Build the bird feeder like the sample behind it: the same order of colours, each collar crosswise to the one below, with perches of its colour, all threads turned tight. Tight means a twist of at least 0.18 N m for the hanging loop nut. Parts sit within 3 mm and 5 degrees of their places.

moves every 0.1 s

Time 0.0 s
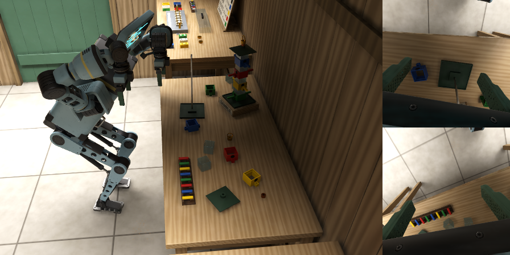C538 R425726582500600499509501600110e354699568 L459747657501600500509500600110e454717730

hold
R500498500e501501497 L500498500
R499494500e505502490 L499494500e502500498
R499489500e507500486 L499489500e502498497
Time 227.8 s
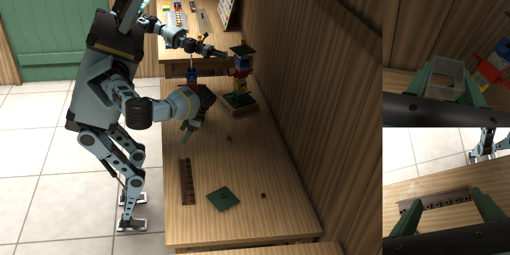C538 R486758554456590497492500600081e450695510 L545749727593516467471478407047e432723786

L478460466500528492500
L479465470502526493500
L481471474503523495500
L485477479502518497500
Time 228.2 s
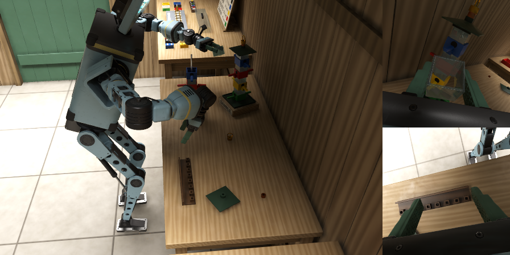C538 R486758554456590497492500600081e450695510 L536734715576510436437484424047e428722788

L488482483502514498500
L490486486502512498500
L491488488502510498500
L492490490502509499500
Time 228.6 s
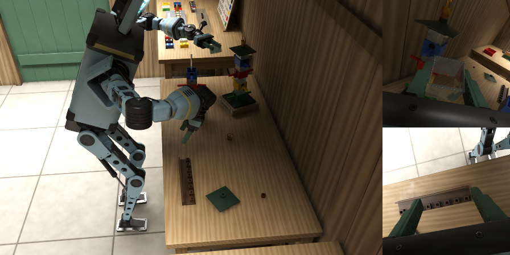C538 R486758554456590497492500600081e450695510 L532728709564510424425489435047e429721788

L493491491502508499500
L494492492502507500500
L494492492502507500500
L493493492503507499500
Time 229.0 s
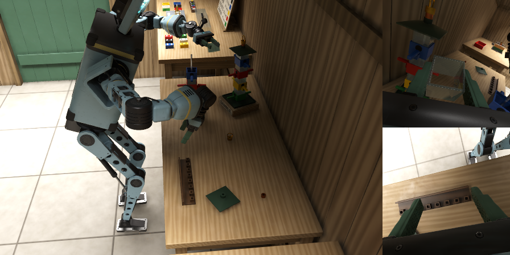C538 R486758554456590497492500600081e450695510 L529725705555512417418491444047e430719788

L493493492503507499500
L493492492502507500500
L493492492502507500500
L493493492503507500500
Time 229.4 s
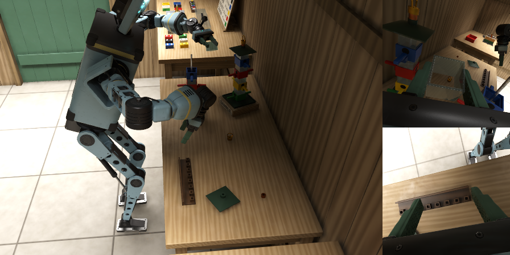C538 R486758554456590497492500600081e450695510 L526722702546516413412494453047e432718787

L493493492503507499500
L493492491503507499500
L492491490504508500500
L490490489505509500500
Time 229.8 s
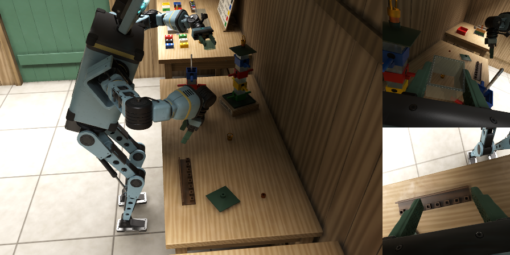C538 R486758554456590497492500600081e450695510 L522718697535520409407496463047e436716786

L488489487506510500500
L486488485507512500500
L485487483509514500500
L482485481512516501500
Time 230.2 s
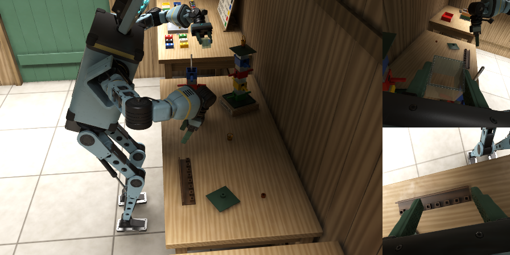C538 R486758554456590497492500600081e450695510 L516712691517532407402500482047e442713784

L479483478514516501500
L478486475513514501500
L478490474510510501500
L476496471505506501500
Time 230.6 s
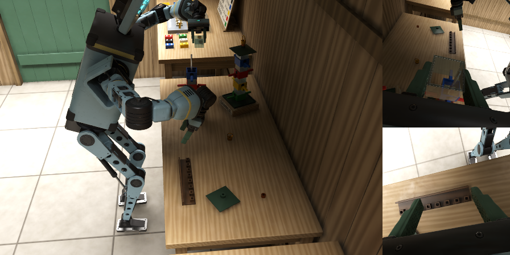C538 R487758554456590497492500600081e450695510 L506707680500548412400500500047e452706778

L475500468
L479501472500500500500
L484501479
L491501489
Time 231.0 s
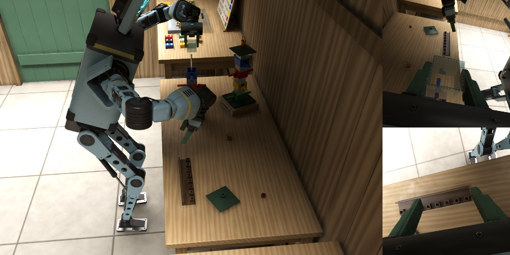C538 R486758554456590497492500600081e450695510 L497707669499548413400500501047e454704776

hold
hold
hold
L501510500
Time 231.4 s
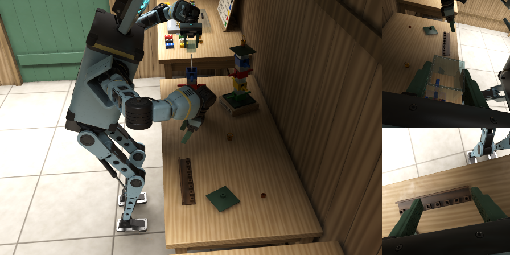C538 R486758554456590497492500600081e450695510 L497708669499548412400500501047e454704776

L502522501
L502536501
L501544500
L500539500
